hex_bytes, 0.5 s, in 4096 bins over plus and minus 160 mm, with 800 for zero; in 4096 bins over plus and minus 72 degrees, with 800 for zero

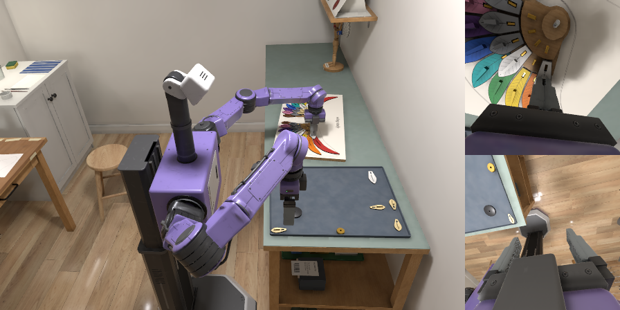R 111 741 742, 0 100 0, -9 0 -100, 94. L 337 1000 1512, 0 100 0, 100 0 -5, 5. Base. Camera 1893, -4 59 81, 100 6 0

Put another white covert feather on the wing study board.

8008008008008008000008038058228008007F9FEA800800800
